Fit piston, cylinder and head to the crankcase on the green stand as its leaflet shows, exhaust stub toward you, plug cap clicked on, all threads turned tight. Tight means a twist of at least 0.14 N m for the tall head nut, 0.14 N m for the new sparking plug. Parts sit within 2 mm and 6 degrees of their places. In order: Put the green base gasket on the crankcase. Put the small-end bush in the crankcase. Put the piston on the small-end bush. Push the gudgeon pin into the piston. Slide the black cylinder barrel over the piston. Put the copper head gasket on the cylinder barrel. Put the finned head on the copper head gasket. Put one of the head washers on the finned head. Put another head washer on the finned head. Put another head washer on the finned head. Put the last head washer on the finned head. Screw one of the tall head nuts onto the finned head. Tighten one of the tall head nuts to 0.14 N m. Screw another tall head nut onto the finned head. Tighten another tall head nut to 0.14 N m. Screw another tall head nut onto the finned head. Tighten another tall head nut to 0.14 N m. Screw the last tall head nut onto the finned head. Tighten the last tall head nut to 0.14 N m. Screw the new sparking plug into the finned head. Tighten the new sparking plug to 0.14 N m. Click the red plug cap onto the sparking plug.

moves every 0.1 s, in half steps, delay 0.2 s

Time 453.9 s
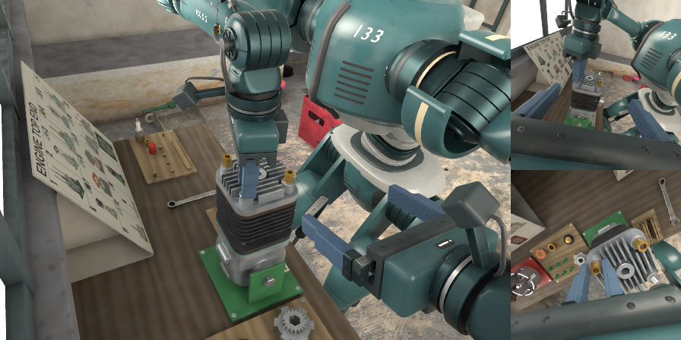C539 R502596353500600497472503596022e471546423 L530576326455526586589500546109e623577306

R499500499501396501500e500508497
R500500500501402501500
R500500500500438503500
hold
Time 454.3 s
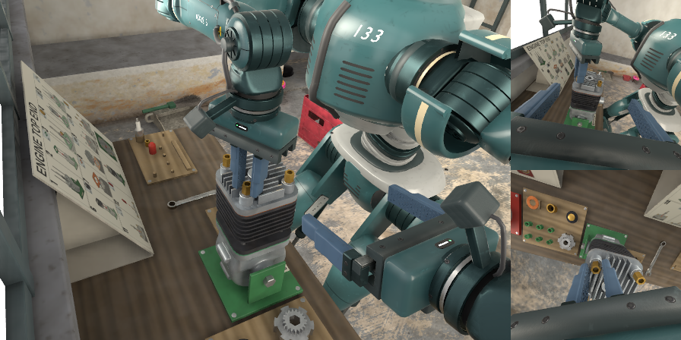C539 R502596353500600497412501547022e471549423 L530576326455526586589500546109e623576306

R500500500500498500500
hold
R500500500500500500487
hold
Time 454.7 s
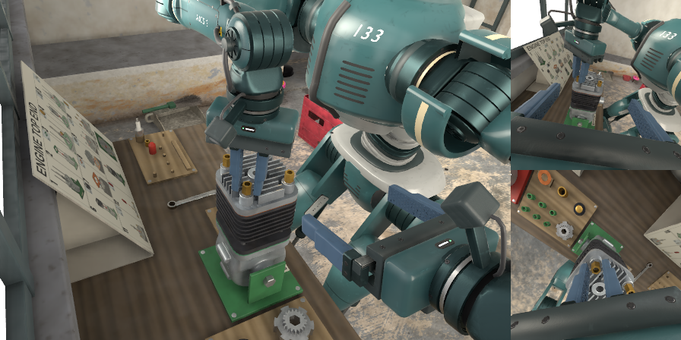C539 R502596353499600497402500521022e471549423 L530576326455526586589500546109e623576306

hold
hold
R500500500499524499500
R500500500500566497500
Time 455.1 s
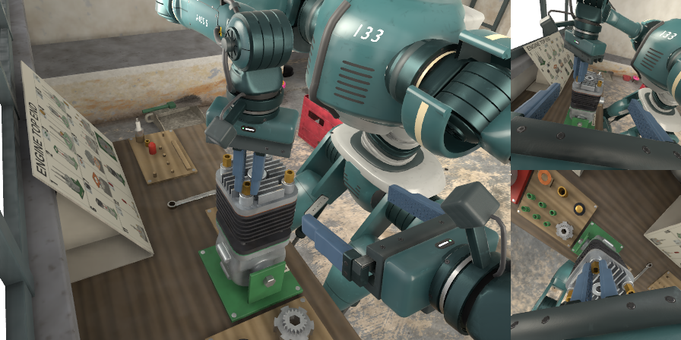C539 R502596353499600497402500521013e471549423 L530576326455526586589500546109e623576306

R500500500500594497500e503490500
R500500500499604499500
R500500500499604499500e503484503
R500500500500602497500
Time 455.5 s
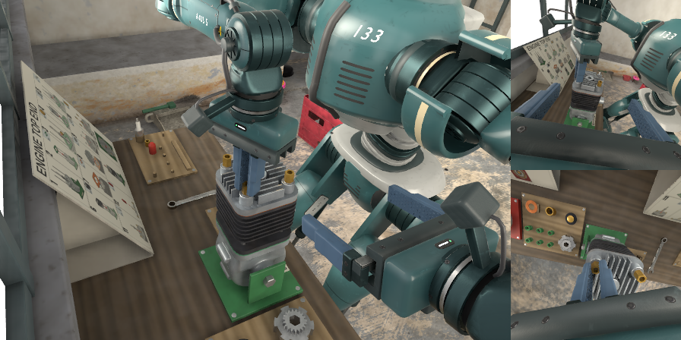C539 R502596353499600497427501568013e471549423 L530576326455526586589500546109e623577306

R500500500499604496500
R500500500497604497500e501484504
R500500500499604499500
R500500500499602499500
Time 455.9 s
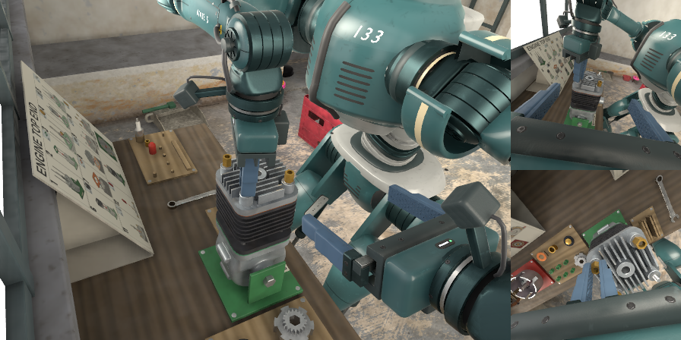C539 R502596353499600497497503600013e471546423 L530576326455526586589500546109e623577306

R500500500497602497500e503484503
R500500500497604497500
R500500500499604499500e504480504
R500500500499604499500
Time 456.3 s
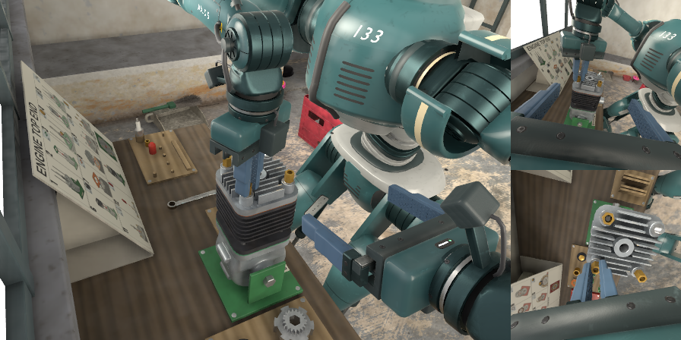C539 R502596353499600497569503573013e472542424 L530576326455526586589500546109e623577306

R500500500499602499500e507480504
R500500500499604499500
R500500500499604499500e507480504
R500500500497602497500
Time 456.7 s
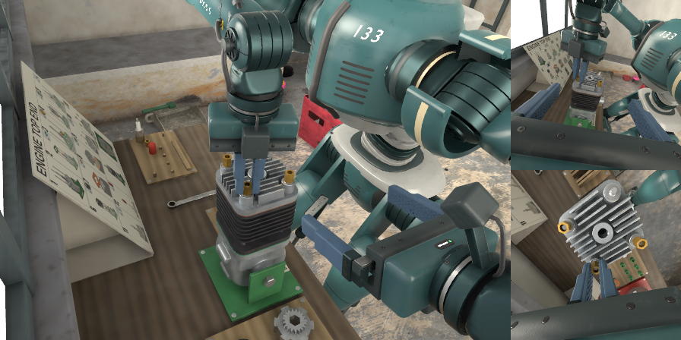C539 R502596353499600497600501502013e474538424 L530576326455526586589500546109e623577306

R500500500497604497500e510478501
R500500500500604497500
R500500500500602497500e513478501
R500500500499602496500
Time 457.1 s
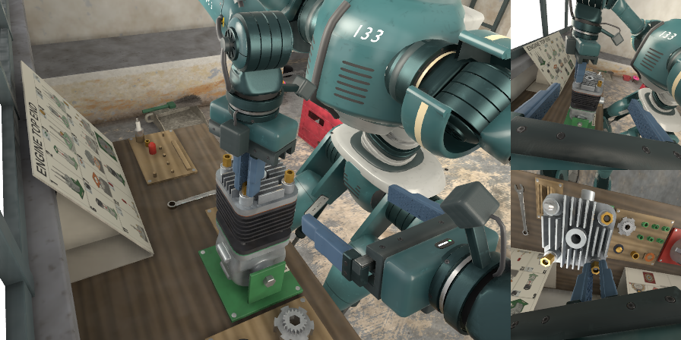C539 R502596353499600497571499430013e476534425 L530576326455526586589500546109e623577306

R500500500499604499500e514476503
R500500500499604499500
R500500500499604499500e520472503
R500500500499602499500
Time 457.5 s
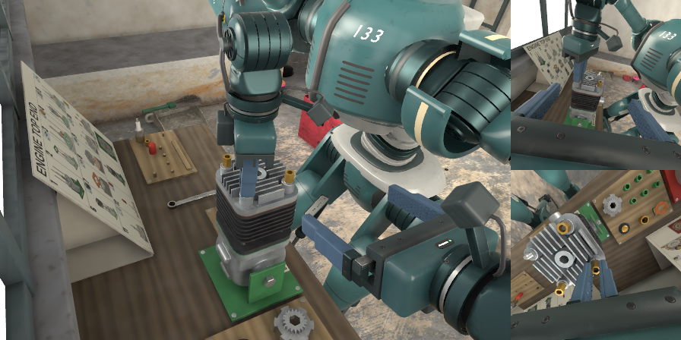C539 R502596353499600497500497400013e479529425 L530576326455526586589500546109e623577306

R500500500499580499500
R500500500499540499500
hold
hold
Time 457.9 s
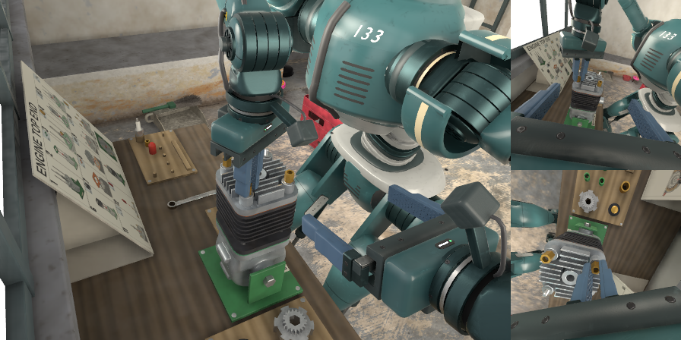C539 R502596353499600497440498420013e483524425 L530576326455526586589500546109e623577306

R500500500500500500510
R500500500500500500509
hold
hold
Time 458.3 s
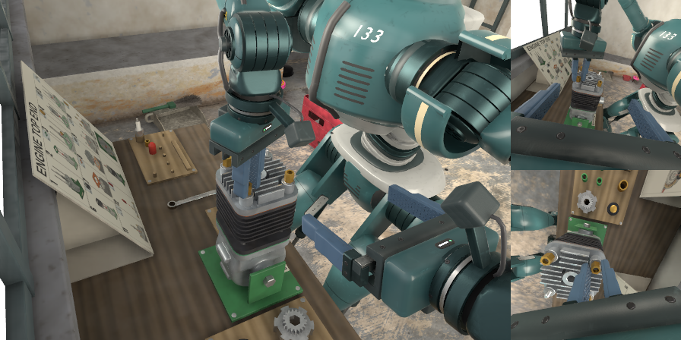C539 R502596353499600497439498421022e483524425 L530576326455526586589500546109e623577306

R499496501
R497480503
R494462508500496500500e501480516
R480456531500488500500e487474538
R465460555500482500505e469478559
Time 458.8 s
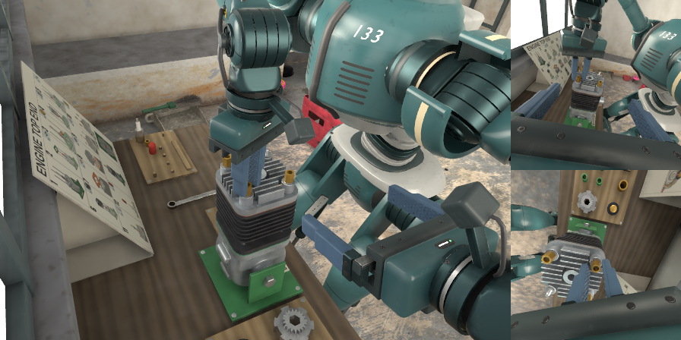C539 R502594353499600497439498421022e483523426 L530576326455526586589500546109e623577306

R452480573501478499500e455488573
R447504583501476499500e452496579
R445520586503476500500e452504582
R445524586503476500500e455510582
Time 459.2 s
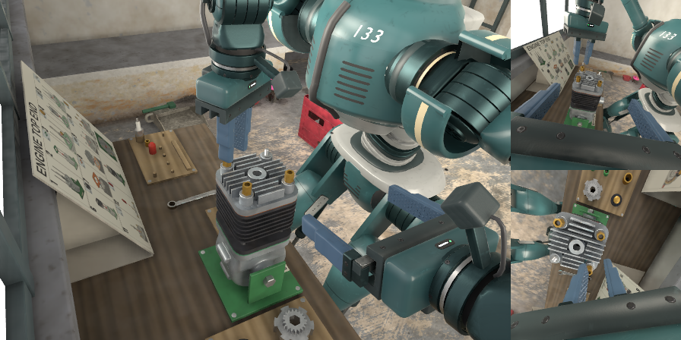C539 R495587364500600497449497414027e477519438 L530576326455526586589500546109e623577306

R446528585503476500500e459516581
R447532583503476500500e464520581
R449534582503476500500e470524581
R449536582503478500500e473528581
